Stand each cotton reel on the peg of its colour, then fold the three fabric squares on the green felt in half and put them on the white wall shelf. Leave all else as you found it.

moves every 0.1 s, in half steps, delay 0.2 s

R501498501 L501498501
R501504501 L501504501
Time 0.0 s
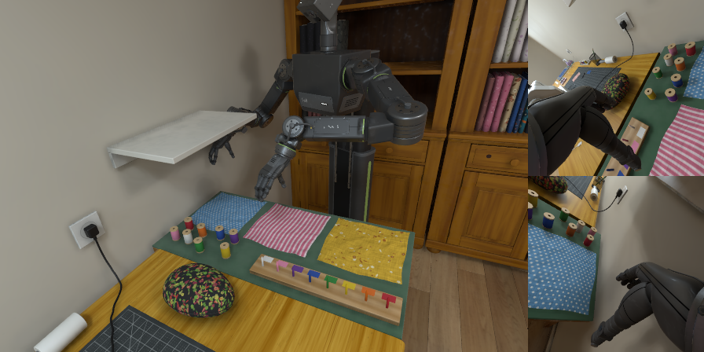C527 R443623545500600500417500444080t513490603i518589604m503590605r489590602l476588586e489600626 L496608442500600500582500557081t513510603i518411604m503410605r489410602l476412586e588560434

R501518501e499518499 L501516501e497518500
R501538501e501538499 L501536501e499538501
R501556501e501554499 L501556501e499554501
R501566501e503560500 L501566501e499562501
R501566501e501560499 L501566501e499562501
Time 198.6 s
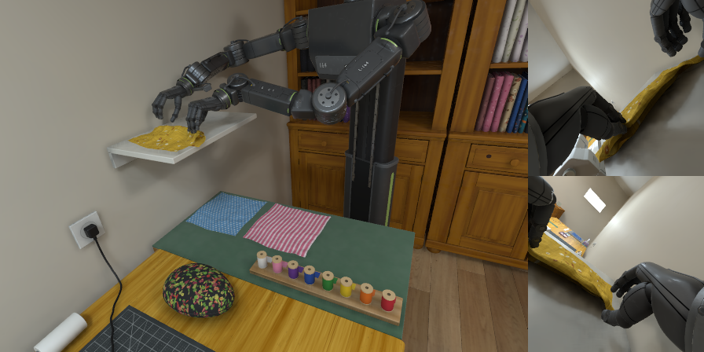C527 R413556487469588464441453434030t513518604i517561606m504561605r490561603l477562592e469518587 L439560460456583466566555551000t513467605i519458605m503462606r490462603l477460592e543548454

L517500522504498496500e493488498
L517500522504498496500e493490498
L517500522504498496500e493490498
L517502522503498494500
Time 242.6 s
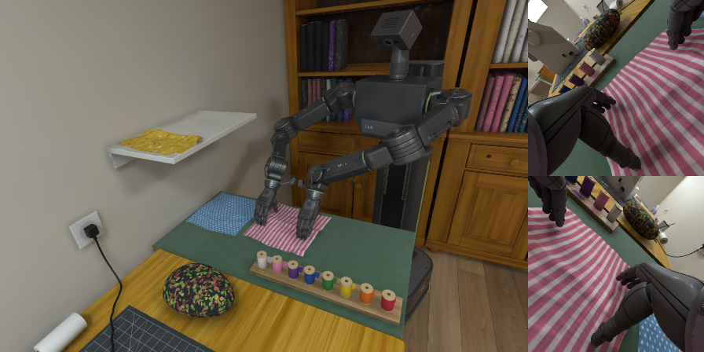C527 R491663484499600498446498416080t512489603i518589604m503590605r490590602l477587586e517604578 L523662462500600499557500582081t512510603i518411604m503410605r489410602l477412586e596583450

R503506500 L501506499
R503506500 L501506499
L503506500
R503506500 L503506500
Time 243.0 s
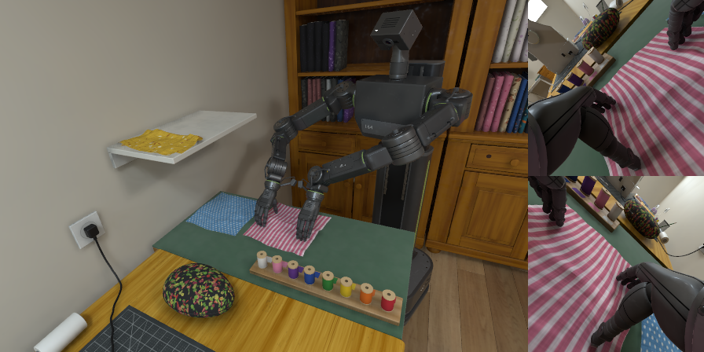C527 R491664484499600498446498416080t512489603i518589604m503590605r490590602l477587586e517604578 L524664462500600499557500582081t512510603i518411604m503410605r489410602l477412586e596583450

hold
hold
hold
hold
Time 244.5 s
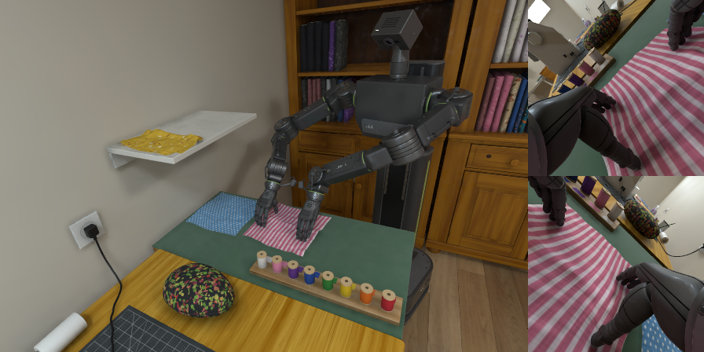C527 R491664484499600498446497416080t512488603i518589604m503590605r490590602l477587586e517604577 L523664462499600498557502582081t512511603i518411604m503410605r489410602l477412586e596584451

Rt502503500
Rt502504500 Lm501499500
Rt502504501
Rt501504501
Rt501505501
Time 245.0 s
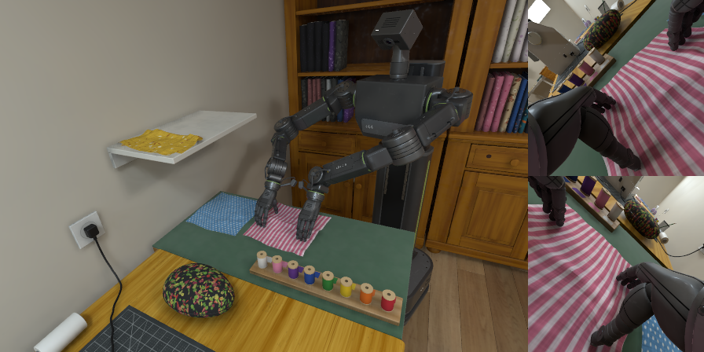C527 R491664484499600497446497416080t513490602i518589604m503589605r490590602l477587586e517604577 L524664462499600498557502582081t512511603i518411604m503410605r489410602l477412586e596584451

Rt501506501
Rt501505501 Lt501499500
Rt499510503i500493501m500497500r500497500l500498501 Lt501491503i500503501m500503501r500502500l500502501
Rt499512502i500491501m500495500r500495500l500496502 Lt500489502i500505501m500505500r500504500l500504502
Rt499510501i500492501l500496502 L501508499l500503502
Rt499505501i500494500m500495500r500495500l500495502 L501508499t500493501i500506500r500504500
Rt499503501i500494500m500494500r500495500l500495502 Lt501498501i500506500m500506500r500504500
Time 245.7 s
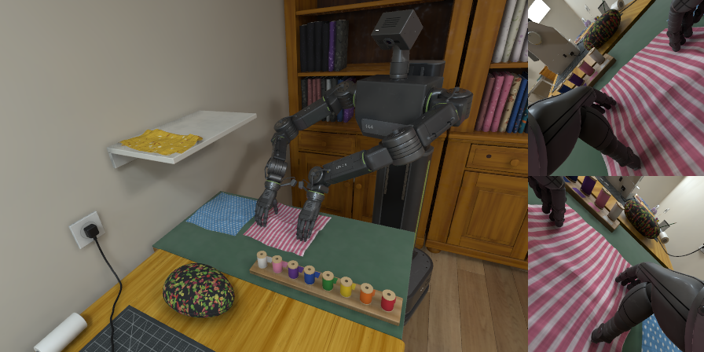C527 R491664484499600498446498416080t513492604i518583605m503589605r490587602l477584588e517604577 L524664462499600498557502582081t512510603i518414605m503410605r489413603l477414587e596584451

Ri500494500m500494501r500495500l499494502 Li500506500m500507501r500504500l500503501
Ri500494501m500494501r500495500l499495501 Li500506500m500507501r500504500l500504502
Ri500493501m500493501r500495500l499496500 Li500506500m500507501r500504500l500502501
Ri500494500r500495500l500499499 Li500506500r500504500l500501501
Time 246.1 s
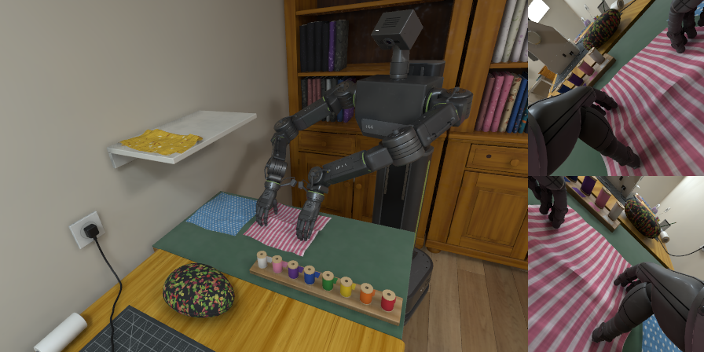C527 R491664484500600498446498416076t513493604i518576605m503586605r490581602l478575592e517604577 L523664462499600499557502582080t512509604i518420605m503413604r489418603l477416588e596584450

Rt500503501i500496500r500495500l500501499 Lt500497501i500506501r500504500l500503501
Ri500496500r500495500l499502498 Li500507501r500504500l500504502
Ri500495500m501495500r500495500 Lr500504500
Rr500495500 Lt500501500i500504500m500506500r500504500l500505502
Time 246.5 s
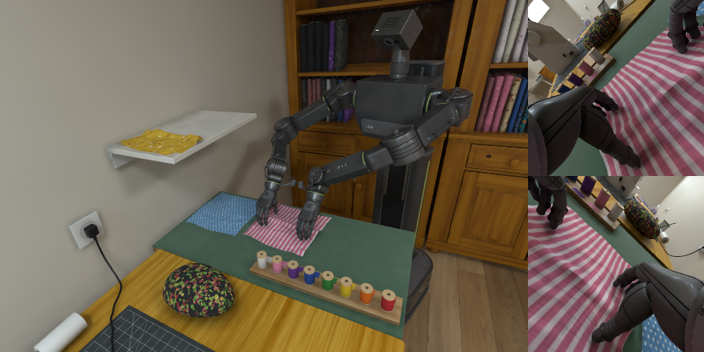C527 R491664484499600498446498416073t513492604i518573605m503584605r490575602l478568593e517604577 L523664462499600499557502582077t512509604i518425605m504415605r489422602l477419589e596584450

Ri500495500m500495500r500495500l500498499 Lr500504500l500504501
Ri500495500m500495500r500495500l500495500 Lm500505500r500504500l500505501
Rm500494500r500495500l500494500 Li500505500m500506500r500505500l500504500
Rr500495500l500494500 Lr500505500l500502499
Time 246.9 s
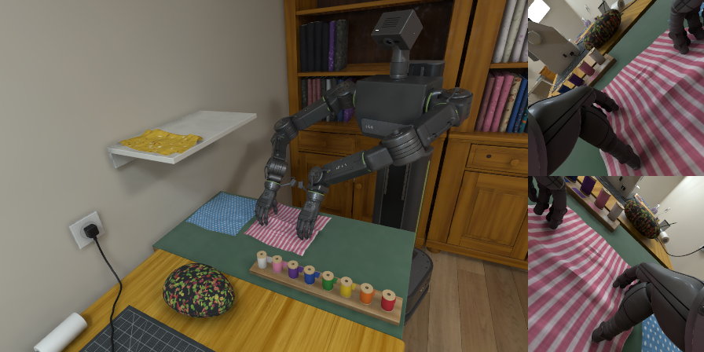C527 R491664484499600498446498416071t513493604i518572605m503581605r490569602l477569592e517604577 L523664461498600499557502582075t512510604i518426605m504418605r489427602l477425592e596584450

Ri500495500m500495500r500495500l500495500 Lr500505500
Rm500495500r500495500l500495500 Li500505500m500506501r500505500
Rm500495500r500495500l500495500 Lr500505500l500502499
Ri500499500m500495500r500495500l500495500 Li500505500r500505500l500505500
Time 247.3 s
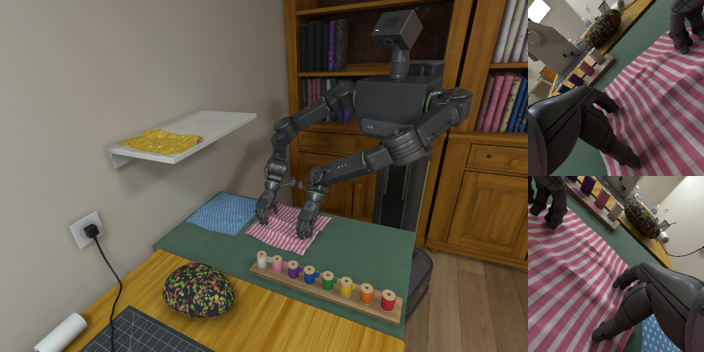C527 R491664484499600498446498416068t513493604i518571605m503577605r490562602l477561592e517604577 L523664461498600498557502582074t512510603i518426605m504420605r490434602l477431592e596584450

Rm500495500r500495500l500495500 Li500505500m500501500r500506500l500505500
Rm500495500r500495500l500495500 Li500505500r500506500l500505500
Rr500495500l500495500 Li500505500r500506500l500505500
Rr500495500l500495500 Lm500501500r500506500l500505500
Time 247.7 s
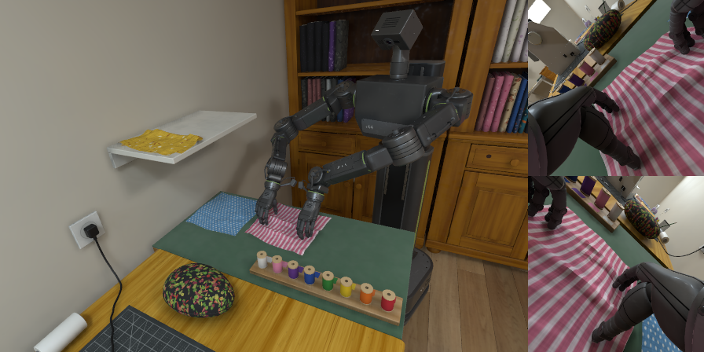C527 R491664484499600498446498416067t513493604i518571605m503575605r490557602l477556592e517604577 L523664461498600498557502582073t512510603i518429605m504420605r490439602l477434592e596584451

Rr500495500l500495500 Lt500489503i500504500m500503501r500491500l500491500
Rr500495500l500495500 Lt501471503i499513499m500507500r500485500
Rm500495500r500495500l501495500 Lt502454500i499521497m500512500
Rt500510502i500496500m500498500r499513500l499510501 Lt503450497i499521496m500514499
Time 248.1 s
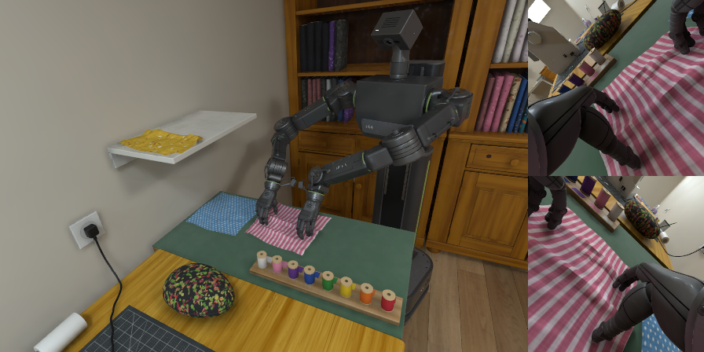C527 R491664484499600498446498416067t513493604i518571605m503574605r490551602l476550592e517604577 L523664461498600498557502582073t512509604i518429605m504420605r489444603l477438592e596584450

Rt500528501i499487498m500494499r500519500l500521500 Lt504453492i500515496m500512499r500501499l500503500
Rt502544496i499479496m500490498r500517500 L499512490497500500500t505459488i500509497m500509498r500505500l500505500
Rt502548492i499479495m500488498r500507499l501510499 L498514491t504468487i500506498m500507499r500506500l500506500
R497510497t503546490i500486496m500490498r500499500l501501499 Lt503477485i499519495m500520497r500510500l500510500
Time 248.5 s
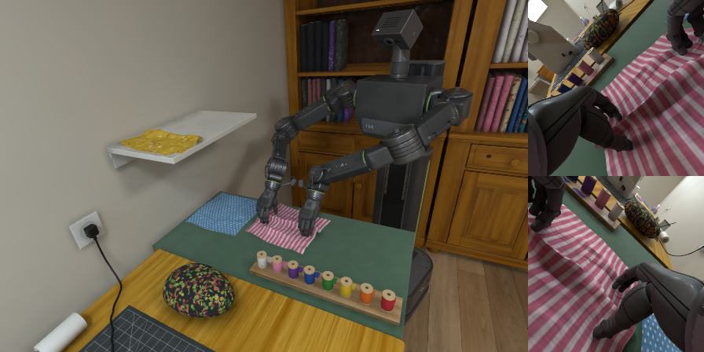C527 R491664485500600498446498416059t513497605i518566605m503571605r489558603l476556593e517604577 L524663463499600500557500582029t511484607i517451602m504433604r490431602l477429592e596583450

Rt504538487i500491497m500491498r500495500l501495500 Lt503481488r500514500l500513500
Rt504527485i500485496m500482498r500491500l500490500 Li499521493r500517500l500516500
Rt503518489i500483495m500484498r500488501l500486500 Lt504478487i498522491m500510498r500515500l500515500
Rm500485498r500487500l500486500 Lt504476485i498523489m501508497r500511499l500511500
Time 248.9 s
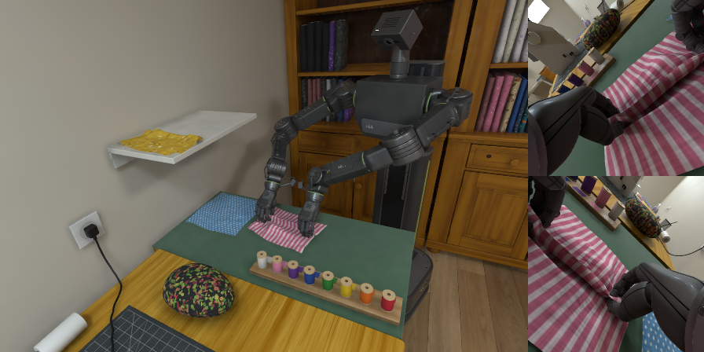C527 R491664484500600499446499416004t514536600i517547601m504559602r489561602l477565592e517604577 L523664461499600498557502582000t514463600i518455603m503449603r489442602l477441592e596584451

Rt504521487i501481492m501487496r500488500l500488500 Lt504475484i498524489m501509497r500507499l500508500
Rt504523487i501480492m501487497r501490499l500492500 Lt504473483i497525488m501510497r500505500l500505500
Rt505524485m501487496l500495500 Lt504472482i497525487m500510496r500504500l500504500
Rt504526484i500479490m501486496r500495500l501495500 Lt505471482i496525486m500510496
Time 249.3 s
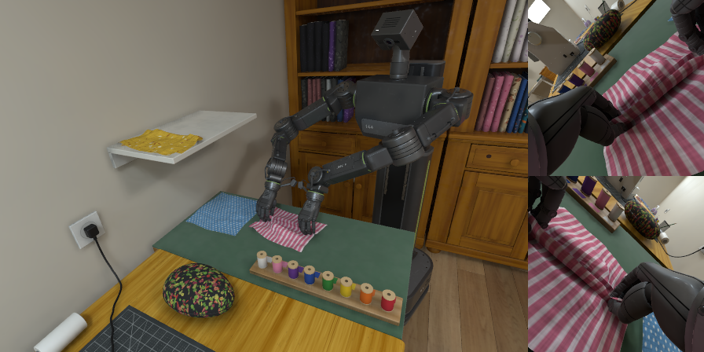C527 R491664484499600498446497416000t513534601i516544603m503550604r489546602l476547592e517604577 L523664461499600498557502582000t513465601i518457605m504454603r489458602l476457592e596584451

Rt504528483i498478489m501486495r500496500l501495500 Lt505469480i496525485m500510496
Ri498477489r500496500
Rt504530482i498477488m500486494
Ri497477487m500486494 L506510503t506468480
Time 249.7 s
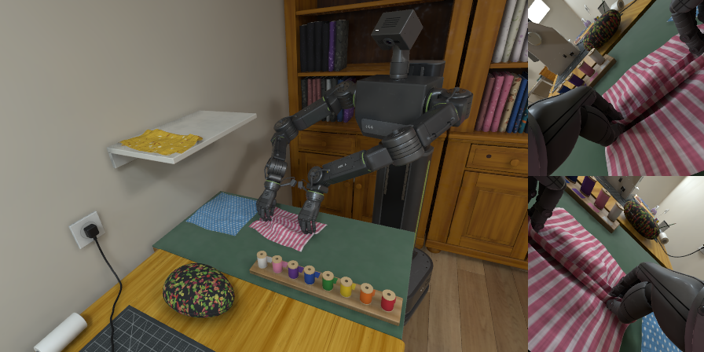C527 R491664484499600498446497416000t514533602i517542605m504547604r489540602l477542592e517604577 L523664462499600498557502582000t513465602i518459605m503458603r489461602l476460592e596584451

Rt504532481i497477487m500486494
hold
Lm502507496
Rt505533480i496476486m502488494
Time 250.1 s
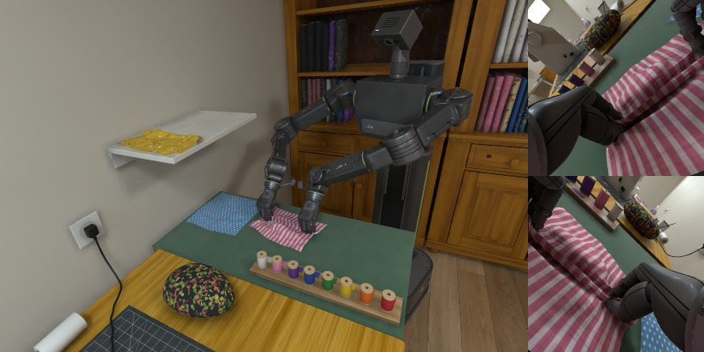C527 R491664484499600498446497416000t514533602i518541605m505545605r490538602l477540592e517604577 L523664462499600498557502582000t513465602i518458605m502459603r489462602l476460592e596584451

hold
hold
Ri496475485m502487494
hold
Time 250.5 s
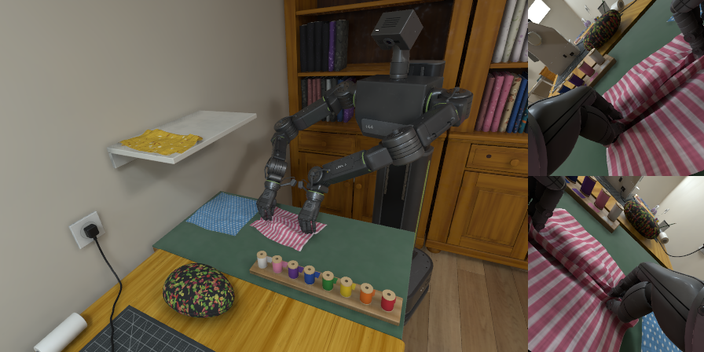C527 R491664484499600498446497416000t513534602i518542605m503543605r490536601l477540592e517604577 L523664462499600498557502582000t513464602i518458605m502459603r489462602l476460592e596584451

hold
hold
Rt505532480
hold
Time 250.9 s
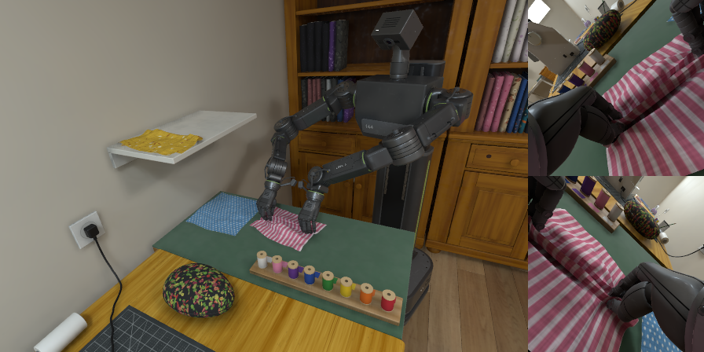C527 R491663484499600498446497416000t513534602i518542605m502542605r490536601l477540592e517604577 L523664462499600498557502582000t513464602i518458605m502459603r489462602l476460592e596584451

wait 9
L500500500500500500500
hold
hold
hold
L503500500
hold
L503502500t505473484i496521489m502504498r500497501l499497501
L504506502501500499500t502495498i499500499m501490502r499485503l496486503
L506510503t500523503i501475501m499472503r499467502l499471501
Lt500534503i500468501m500467502r499469500l501469498
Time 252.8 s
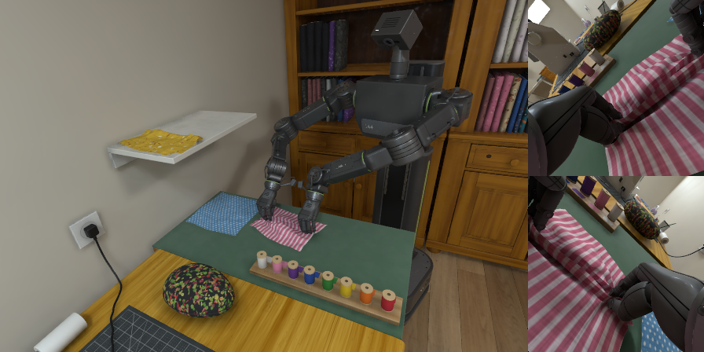C527 R491663484499600498446498416000t513535602i518542605m502542605r490536601l477540592e517604577 L523664462499600498557502582000t513464602i519458606m503459603r489460603l476458593e596584451

L504510499501500499500t500536501i499465498m501473500r501480498l503479497
Lt500527499i498466497m502479499r502491498l502487497
Lt500523497i497474494m501492499r501494498l501493498
Lt499523497i499494499m500499500l501495498
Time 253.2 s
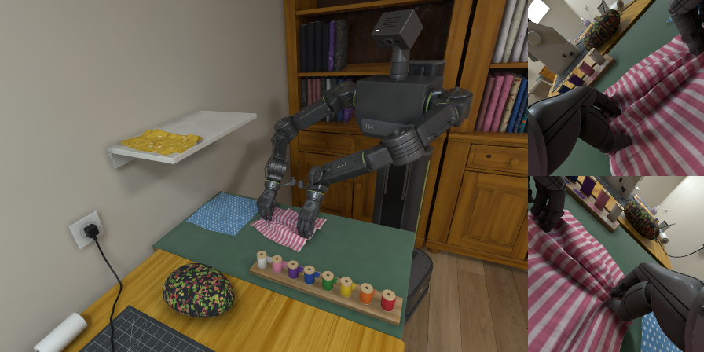C527 R491663484499600498446497416000t513535602i518542606m502542605r490536601l477540592e517604577 L523663462499600499557502582046t513486605i518430606m503426605r489428603l476428593e596584451

Lt500523497i501505502
Lt500520497i501509503m500503500r500499500
Lt500502501i501508502m500502501r500502500l500501500
L503506503t499483503i500509501m500504501r500505500l500503501
